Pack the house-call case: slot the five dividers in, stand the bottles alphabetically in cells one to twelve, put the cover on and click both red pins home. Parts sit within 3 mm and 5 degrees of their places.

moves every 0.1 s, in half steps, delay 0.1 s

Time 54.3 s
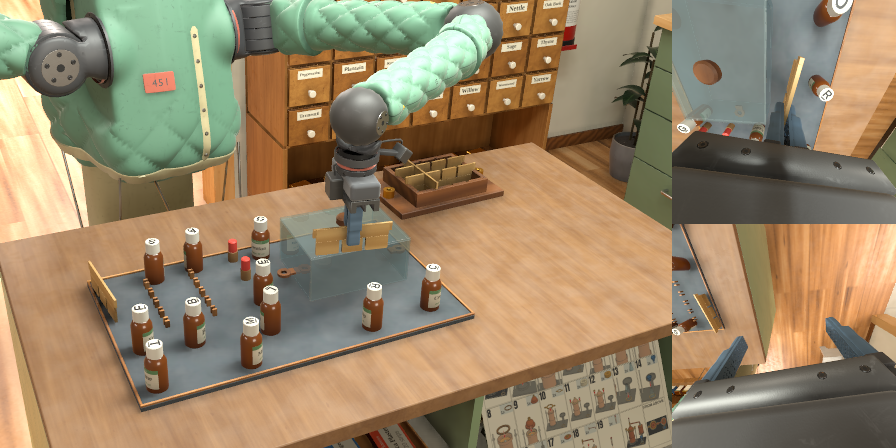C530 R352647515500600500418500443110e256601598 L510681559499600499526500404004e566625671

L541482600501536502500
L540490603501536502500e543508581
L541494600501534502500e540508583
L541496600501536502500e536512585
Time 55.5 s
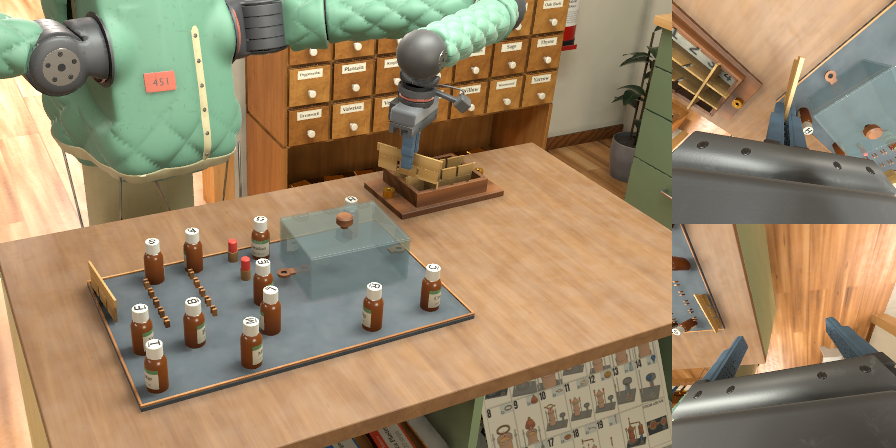C530 R352647515500600500418500443110e256601597 L537678626496600502446500416004e589633741

L544506601503536501500
L542510602503536501500
L540516598501534502500
L537524591501530502500e488522592
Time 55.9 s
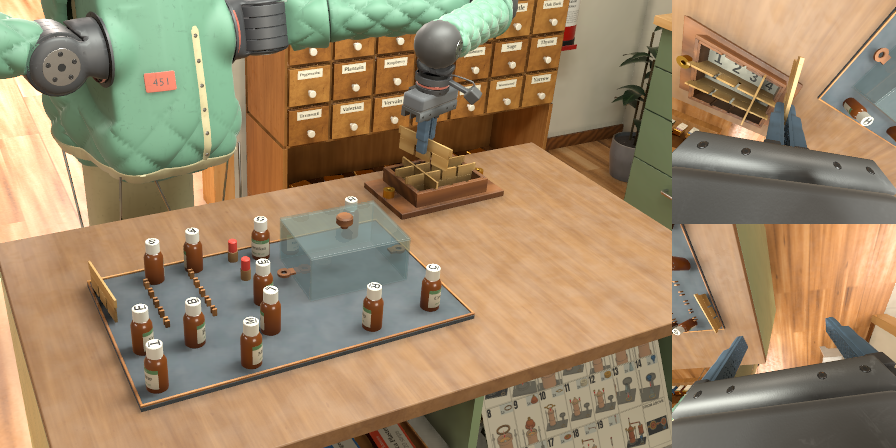C530 R352646515500600500418500443110e257601597 L546681647496600503426499433004e589638765

L533530578502526499500e488518577
L526528563502522499500e488514559
L521526554502520499500
L520522546500516500500
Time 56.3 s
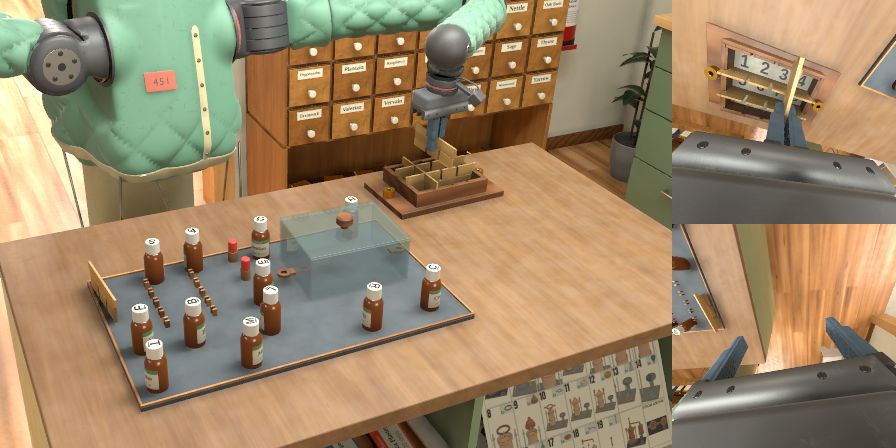C530 R352646515500600500418500443110e257601597 L552687662497600505415500448004e585642781

L514522533501510502500
L508522521500506500500
L502516510
L500510504
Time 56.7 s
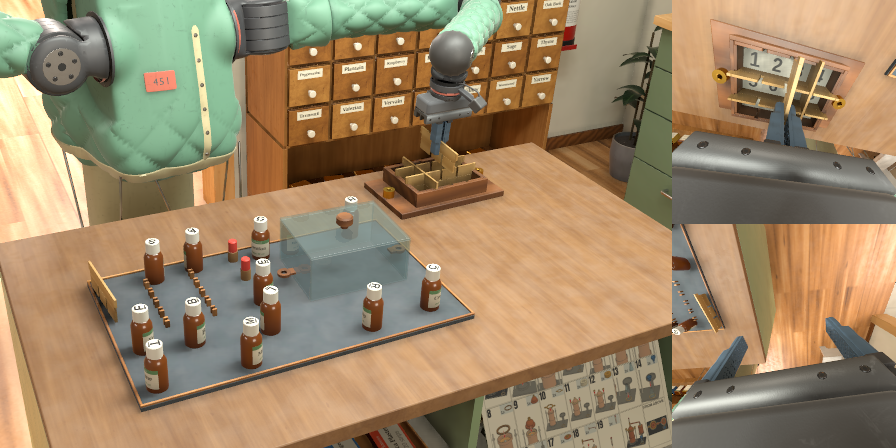C530 R352646515500600500418500443110e257601597 L554692666497600505412500452004e584644786

hold
hold
hold
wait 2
L500502504
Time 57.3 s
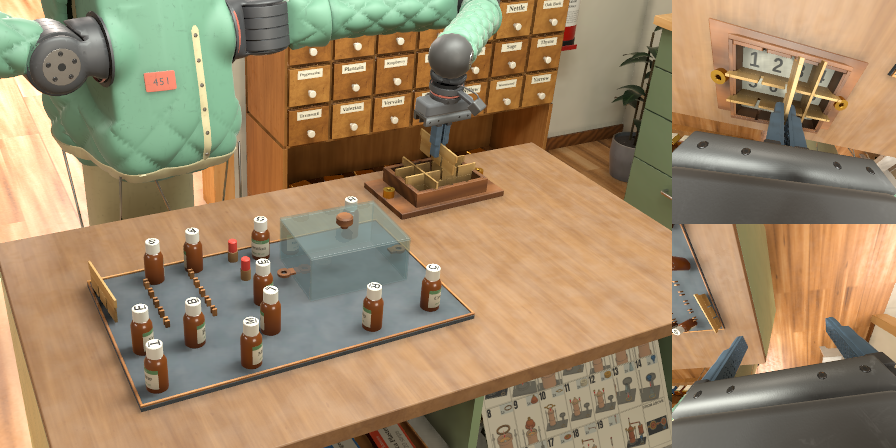C530 R352646515500600500418500443110e257601597 L554693666497600505412500452004e584644787

L501506506
L501508506
L499508503
L499508503
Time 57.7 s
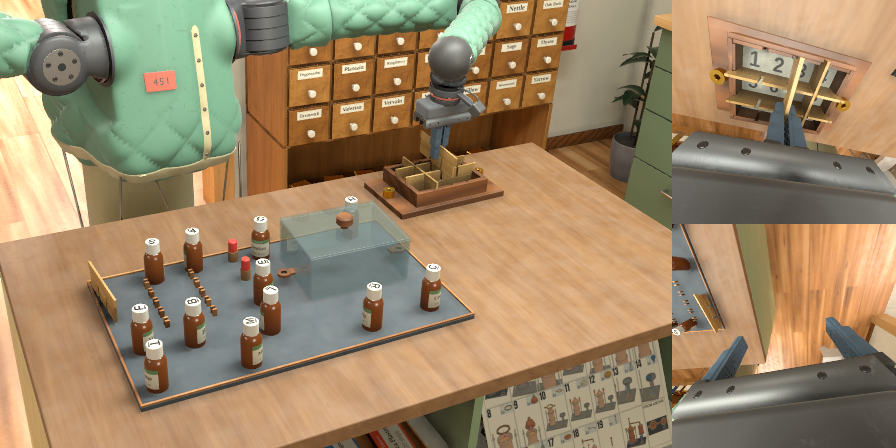C530 R352646515500600500418500443110e257601597 L554694667497600505412500452004e584645787

L501510502
L501510502
L499510503
L499510503
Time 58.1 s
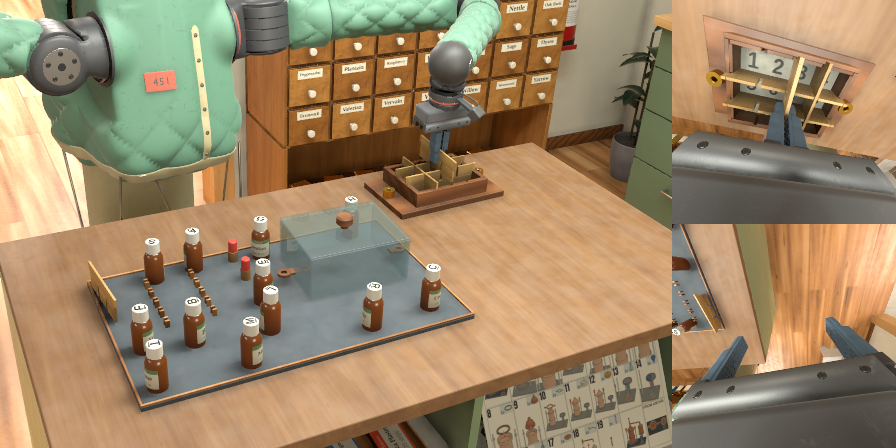C530 R352646515500600500418500443110e257601597 L554697667497600505412500452004e584645787

L501508502
L502504499
L501502497
L502504499497500499500
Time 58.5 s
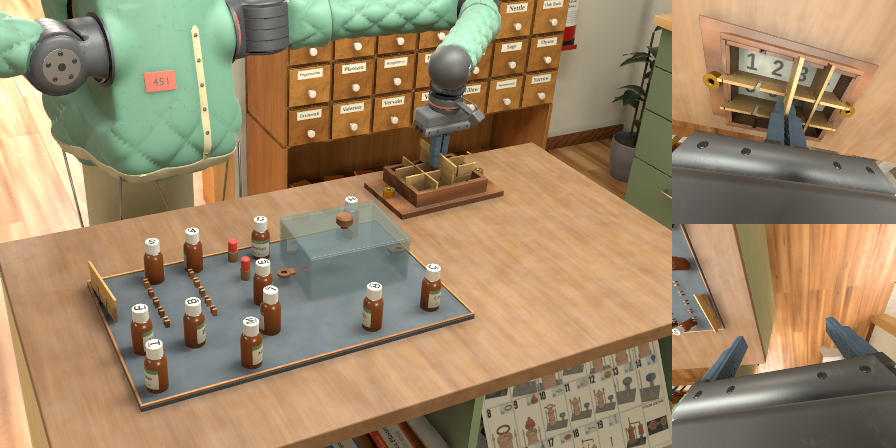C530 R352646515500600500418500443110e257601597 L555699667497600505412500452004e584646787

L501506502495500498500
L501508502494500496500
L499508503495500498500
L499510503495500498500
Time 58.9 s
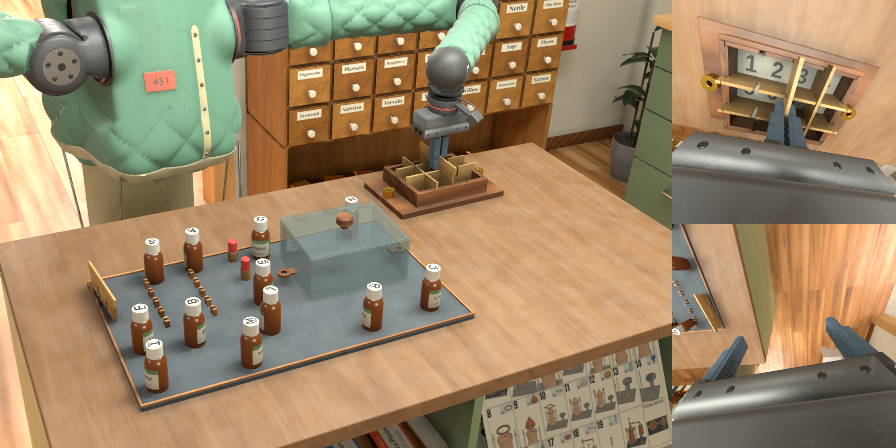C530 R352646515500600500418500443110e257601597 L555700667499600502412500452004e583647789

L499510503496500497500
L499508503
L499508503
L501508502
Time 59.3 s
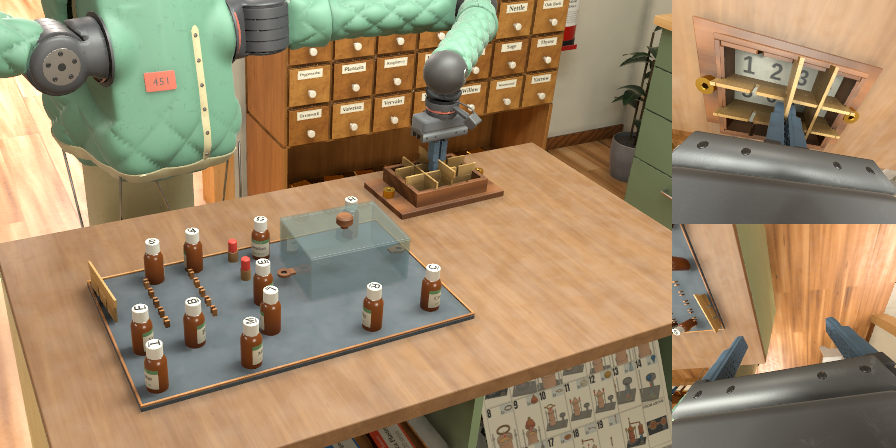C530 R352646515500600500418500443110e257601597 L554703667500600500412500452004e583647790

L501508502
L501508502
L499510503
L499510503
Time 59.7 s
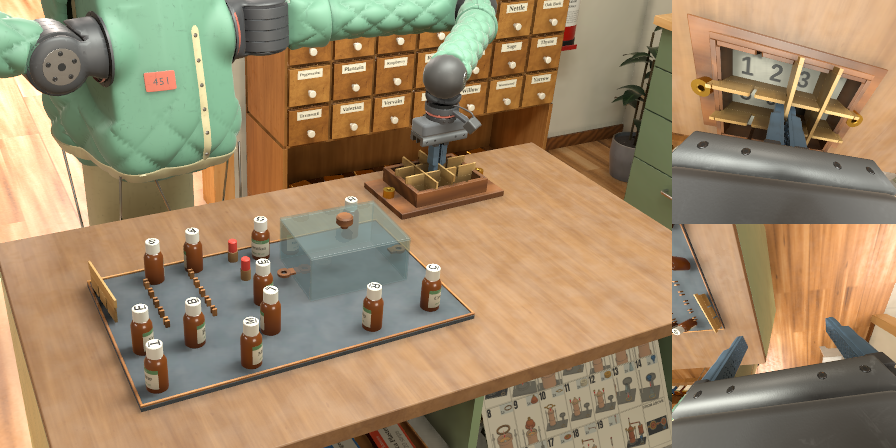C530 R352646515500600500418500443110e257601597 L555705667500600500412500452004e583648790

L501508502500500500513
L501504502
hold
hold
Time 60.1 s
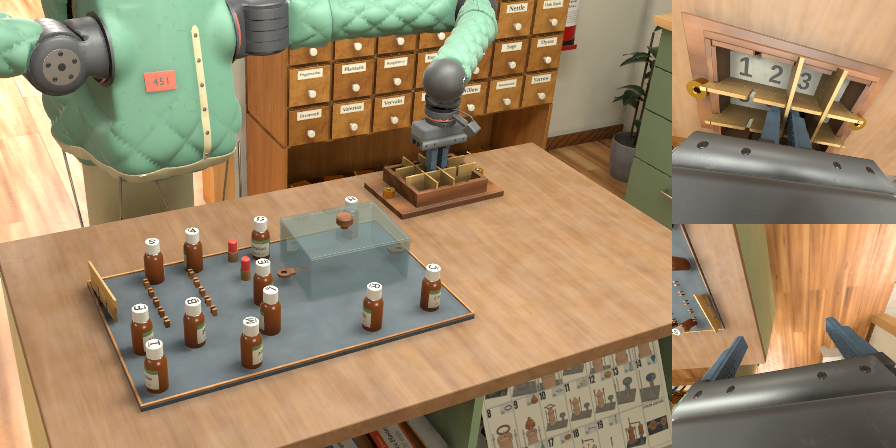C530 R352646515500600500418500443110e257601597 L555707667500600500412500452017e583648790

hold
L499498503
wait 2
L501486502
L501474502
L499458503
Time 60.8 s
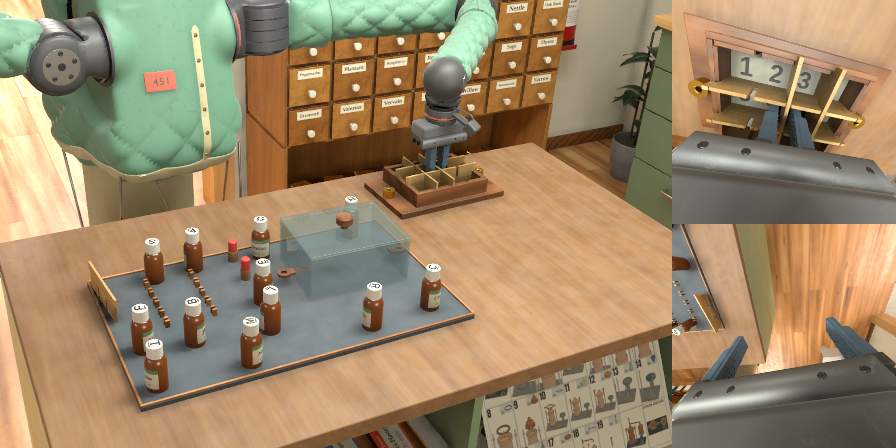C530 R352646515500600500418500443110e257601597 L555704667500600500412500452017e583648790

L496450502
L488448493e507480481
L476448483e511480464
L467448473e515482453
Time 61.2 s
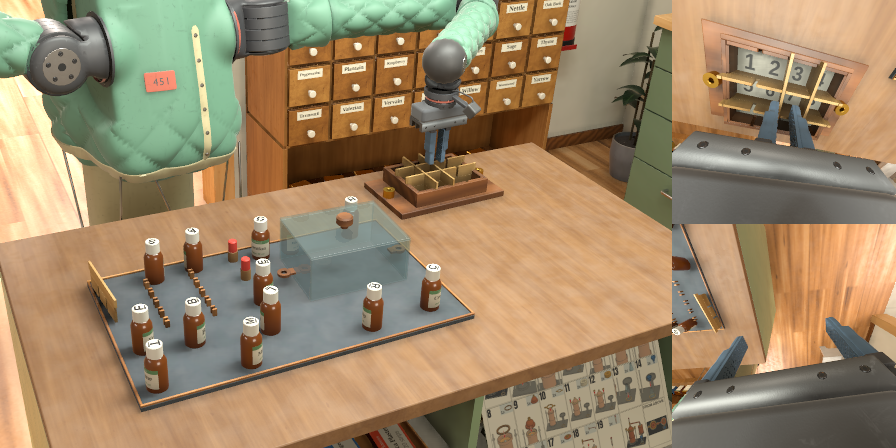C530 R352646515500600500418500443110e257601597 L552694665500600500412500452017e584644787

L459446469500500500510
L450448464
L441454455
L430470447
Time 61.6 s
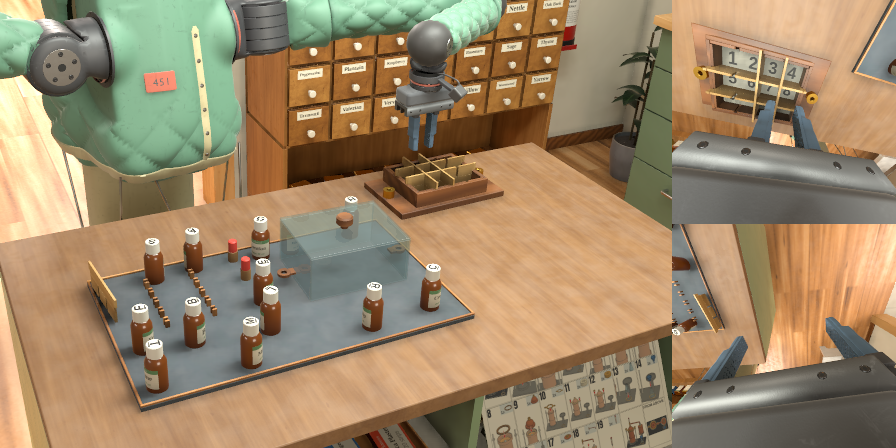C530 R352646515500600500418500443110e257601597 L541683656500600500412500452027e587640773

L420486439498498501500e515474391
L414494435
L414496435
L416498436
